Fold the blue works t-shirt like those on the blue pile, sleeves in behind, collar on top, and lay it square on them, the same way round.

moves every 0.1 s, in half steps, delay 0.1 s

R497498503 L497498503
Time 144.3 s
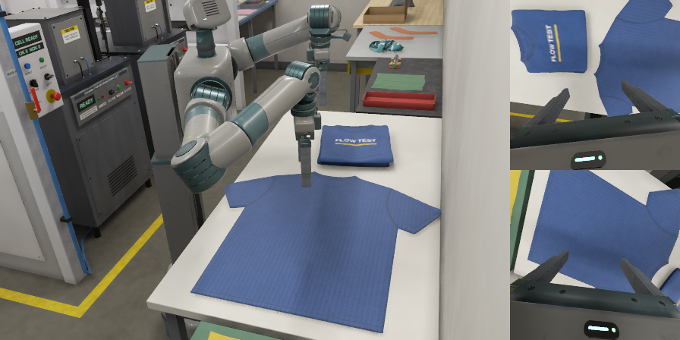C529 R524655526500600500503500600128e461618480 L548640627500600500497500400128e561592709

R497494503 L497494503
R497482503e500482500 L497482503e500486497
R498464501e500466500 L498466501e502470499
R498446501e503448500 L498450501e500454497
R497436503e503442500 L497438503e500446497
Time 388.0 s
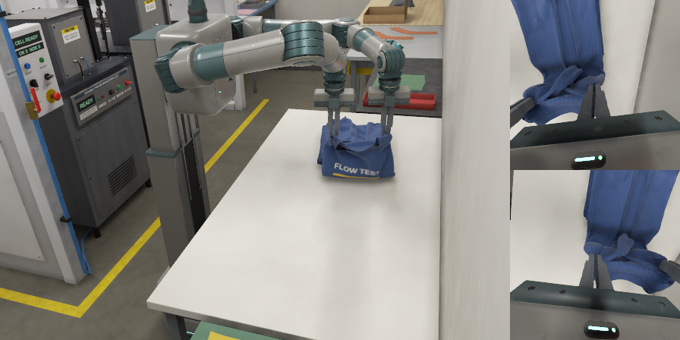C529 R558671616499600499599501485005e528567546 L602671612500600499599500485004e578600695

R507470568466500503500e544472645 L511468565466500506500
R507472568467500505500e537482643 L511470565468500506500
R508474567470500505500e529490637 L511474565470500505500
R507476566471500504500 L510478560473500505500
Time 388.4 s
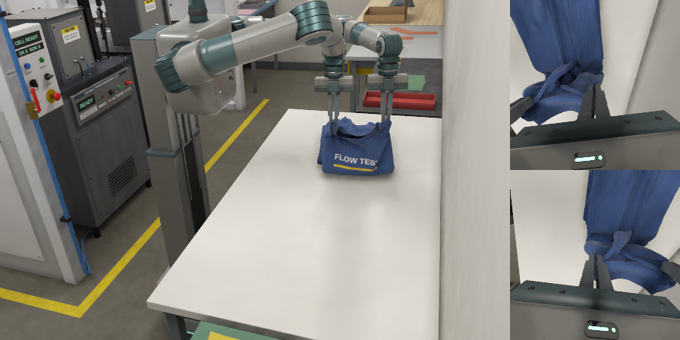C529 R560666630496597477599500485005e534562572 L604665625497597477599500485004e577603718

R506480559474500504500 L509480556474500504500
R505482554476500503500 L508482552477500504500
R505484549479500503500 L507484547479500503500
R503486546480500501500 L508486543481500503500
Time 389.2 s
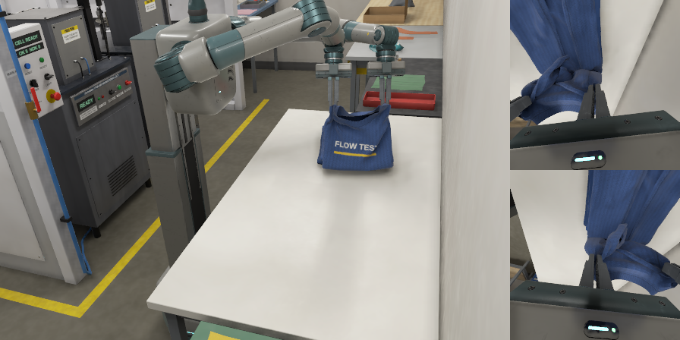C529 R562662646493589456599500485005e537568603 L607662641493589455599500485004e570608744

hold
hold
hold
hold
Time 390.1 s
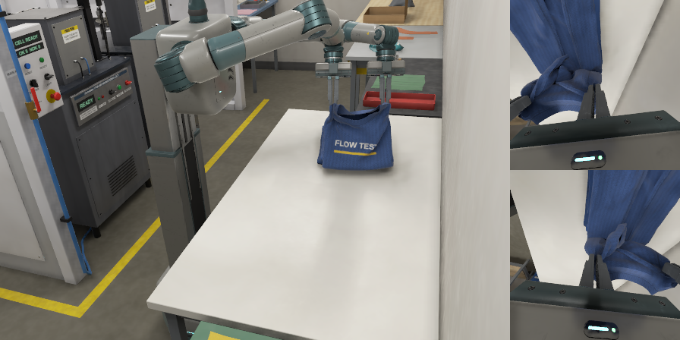C529 R562662646493589455599500485005e537568603 L608662641493589455599500485004e570609744

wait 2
R496498498 L497496497
R495498494 L495496494 B500501501
R495498491 L494496490 B500502502
R494498487500502500500 L492498485500502500500 B501504503
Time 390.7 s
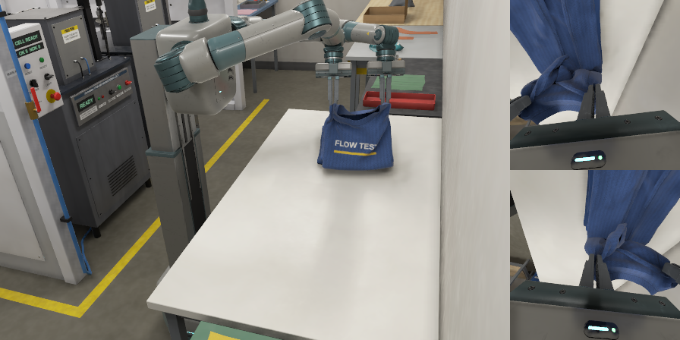C529 R562662646493589455599500485005e537568603 L607662641493589455599500485004e570608745

R491498484 L491498481 B501505503
R492498478 L492498475500502500500 B501506504
R490498474500502500500 L489498470500502500500 B501506505
R486496469500504500500 L487496467 B501507506
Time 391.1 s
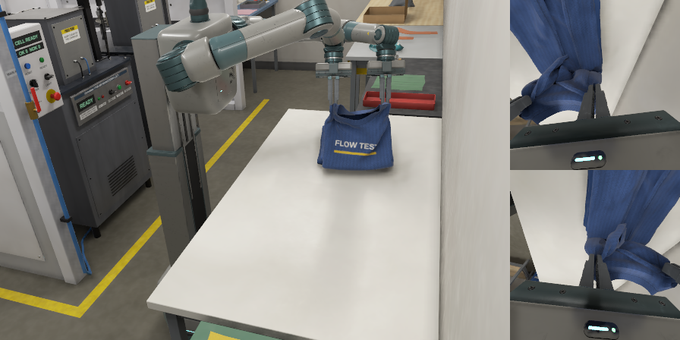C529 R562662646494589455599500485005e539567603 L608662641493589455599500485004e571609745

R487498467 L486498462500502500500 B501509507
R484498463501504502500 L484498458500504500500 B501510508
R486498462501504502500 L485498455 B502511508
R483498456498506501500 L483498451499504498500 B502512509
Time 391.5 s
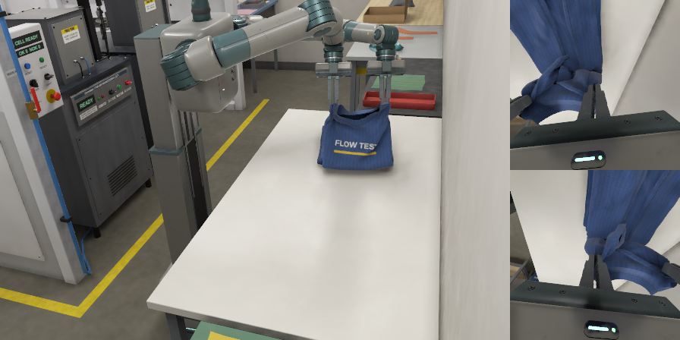C529 R562662647494589455599500485005e542566603 L608662641493589455599501485004e573609747

R483498451498506501500 L483496444500504497500 B502512510
R481498451498506501500 L481496442499506498500 B502513510
R478498448500506500500e496486453 L477496438500506500500 B502514511
R478498445500506500500 L477498435500506500500 B502515511
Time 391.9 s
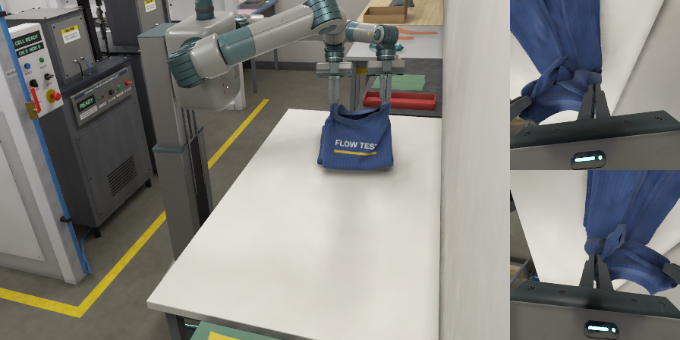C529 R562662647493589455599500485005e546564604 L608662642493589455599500485004e575609748

R478498442500506500500 L477498435 B502515512
R477498440500506500500 L476496430499504498500 B502516512
R477498438500506500500 L477496428499506498500 B502516513
R477498438500506500500 L475498426500506500500 B502516513
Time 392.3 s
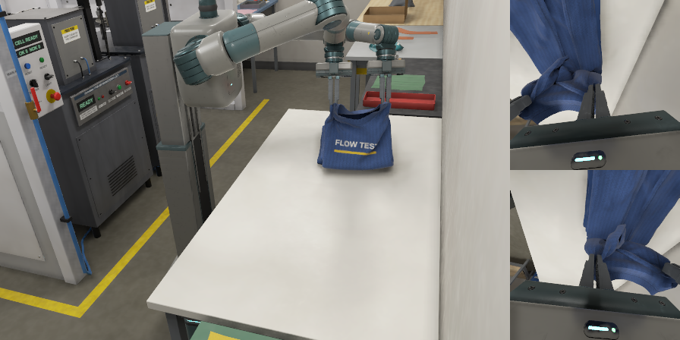C529 R562662647493589455599500485005e550561605 L608662642493589455599500486004e577610749

R476498436500506500500 L475498426500506500500 B502517513
R475498435500508500500 L474498425500506500500 B503518513
R475498435498508501500 L474498425499506498500e512494431 B503518514
R476498433498508501500 L474498425499506498500 B502517514
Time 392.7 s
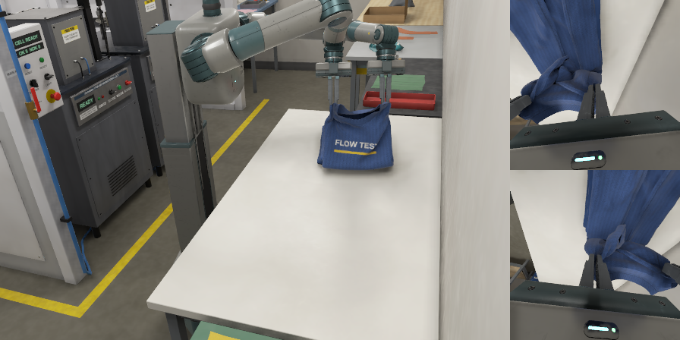C529 R562662648494589455599499485005e554559605 L608662642493589455599500485004e579609750

R476498433500506503500 L474498425500506500500 B502517514
R473496433500506500500e487490440 L473496423500506500500 B503517514
R475496435500506500500e486488441 L474496422500506500500 B503517514
R477498435500508500500e484490442 L477498425499506498500 B502517513
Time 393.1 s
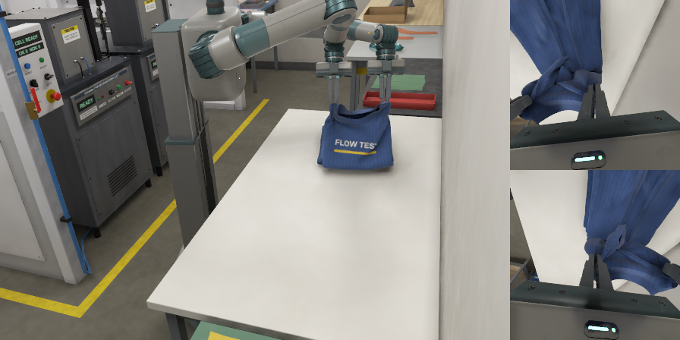C529 R562662648493589455599500485005e557557606 L608661642493589455599500486004e580608751

R479498436 L477498428499506498500 B502517513
R476498439500506500500 L475498429500506497500 B502517513
R477498440500506500500 L476498430502506499500 B502516512
R478498442498508501500 L478498432500506500500 B502515512
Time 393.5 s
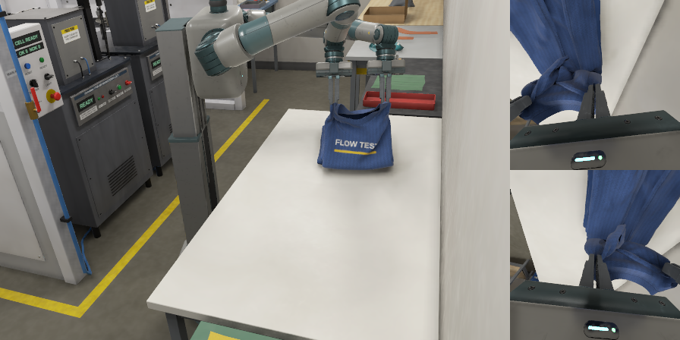C529 R562662648494589455599500486005e559556607 L608662643494589455599500486004e580608751

R480498443 L477498435500506500500 B502515512
R480498446498506501500 L479498436 B502514511
R481498451500506500500 L478498442499504498500 B502514510
R480498453 L481496445499504498500 B502513510
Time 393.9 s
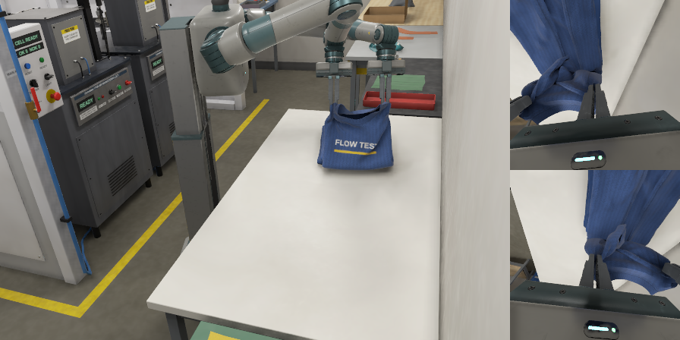C529 R562662647493589455599500485005e560556607 L608662642493589455599500485004e579608751

R482498455500504500500e484496458 L482496449499504498500 B502512510
R483498459500504500500 L485496452500504500500 B502511509
R486498462500504500500 L485498455500504500500 B502510508
R487498467500504500500 L486498459500504500500 B501509507
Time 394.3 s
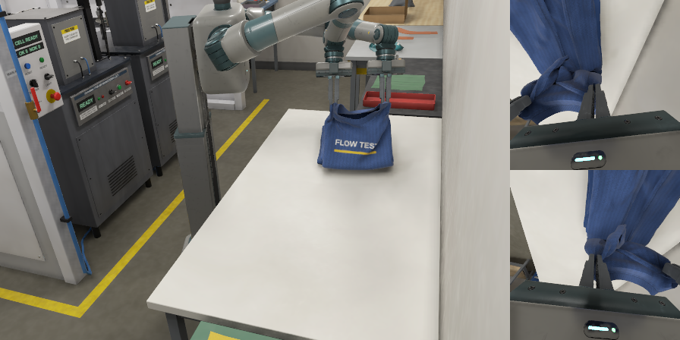C529 R562662647493589455599500485005e561555607 L608662642493589455599500485004e579607750

R489498470 L485498465 B501508506
R488498474498504501500 L486496469499502498500 B501507505
R489498478 L489496475499502498500 B501506505
R491498481 L493498480 B501505504
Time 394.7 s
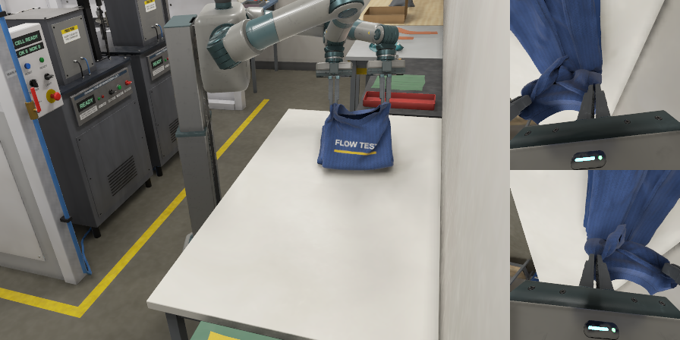C529 R562662647493589455599501485005e561555607 L608662642493589455599500485004e578607750

R492498485499502498500 L494498484500502500500 B501504503
R495498491 L494498490 B500503502
R496498495 L495498494
hold
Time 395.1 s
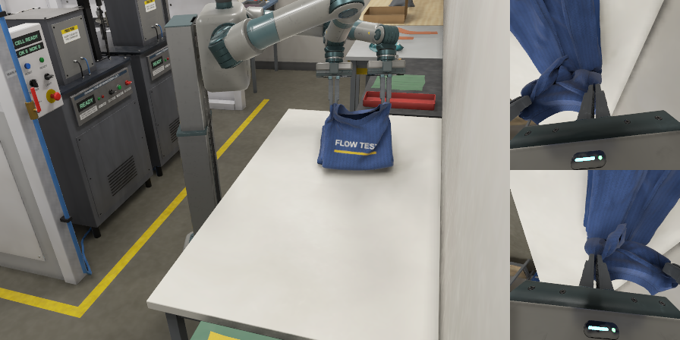C529 R562662647493589455599500485005e561555607 L608662641493589455599500485004e577607749

hold
L498498501
hold
R497498503
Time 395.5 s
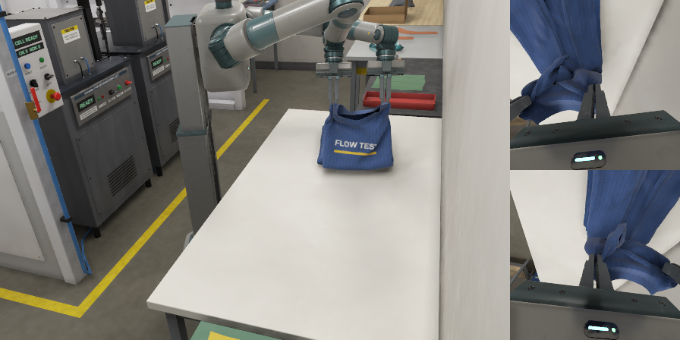C529 R562662646493589455599500485005e561555607 L608662641493589455599500485004e577607749

hold
hold
hold
hold
R499498514496500501509 L499498514494500500509
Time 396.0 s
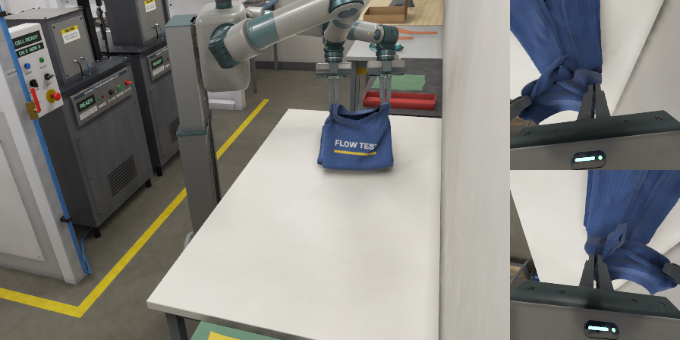C529 R562662646493589455599500485005e561555607 L608662641493589455599500485004e577607749

R501498528490500501507 L500498527490500501508
R501500541486500502500 L503500540486500502500
R504500547483500502504 L503500546484500503490
R504502547481500503500 L504502547481500503500
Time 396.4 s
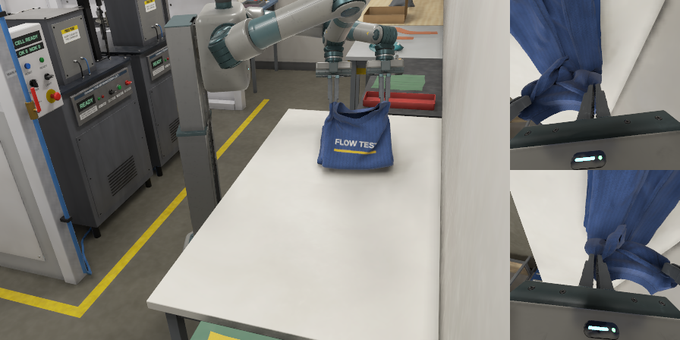C529 R563662653492585447599500485006e565556618 L608662647492585448599500485004e578611758

R502506548481500503490 L503504546480500504500
R502508551480500504500 L502506548479500503500
R505510557479500503500 L504510553477500504500
R506512561477500504500 L506512559474500504500
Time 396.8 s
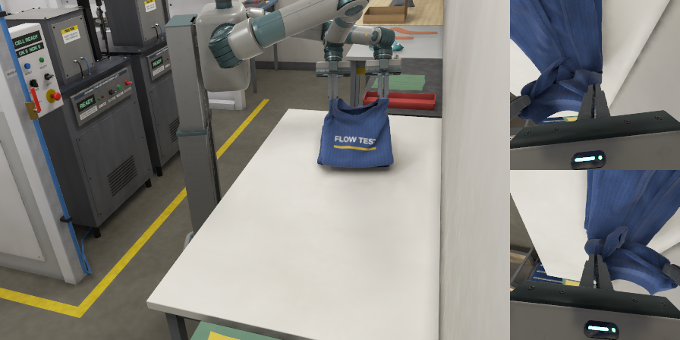C529 R564663661490578438599500485005e570559635 L609663654491579439599499485004e576618771

R507514563476500503500e519540619 L507514560474500504500
R507518566477500504500e514542616 L507518563477502504500
R507524566480500501500 L509524562480502504500
R506530564483500502500 L507530560481500503500
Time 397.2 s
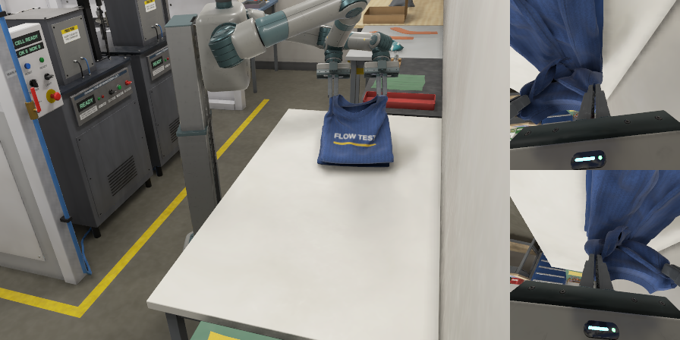C529 R565667672488568428599500484005e573566655 L611667666489569428599500484004e572628785

R507536563483498502500 L507536560481500503500
R507540560484498503500 L508538557481500503500
R508542557484500503500 L506542556484500503500
R506540553489500502500 L508542552489500502500
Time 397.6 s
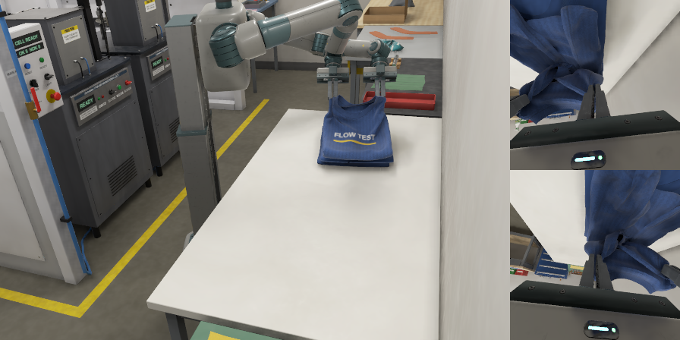C529 R567674683487560421599500484005e573577672 L613673676488560421599500484004e566638794

R505540549493500501500 L505540546493500501500
R503538543 L506538543496500501500
R505538539e495558536 L503536537
R503534534e499564520 L503534534
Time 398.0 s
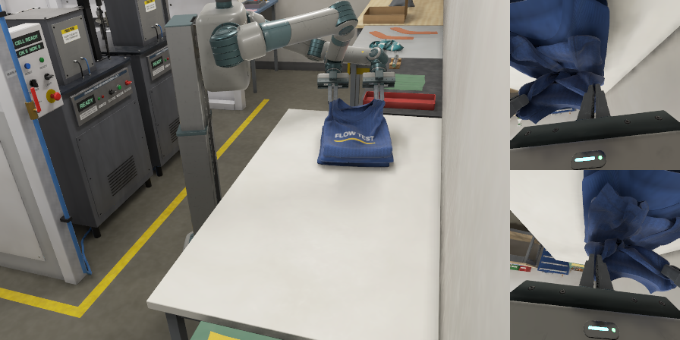C529 R568681692487557419599500484005e571587681 L614681684487557419599500484004e562643799

R504534531e497560518 L504532531
R502532527e494548521 L504532529
R503528524e493536525 L503528524
R500518516e493526519 L502518517e494510500
